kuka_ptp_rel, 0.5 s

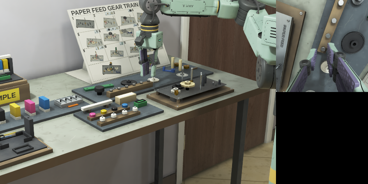R joints 43 108 -83 102 -70 93 -48, 701 87 70, -1 0 -100, 95 32 -1, 22. Torso joints 552. Base. Camera -505 1156 570, 72 -61 -34, -64 -77 1

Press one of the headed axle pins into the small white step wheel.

PTP_REL {A1 -0.27, A2 -0.74, A3 -0.95, A4 0.24, A5 -0.92, A6 -0.77, A7 0.17}
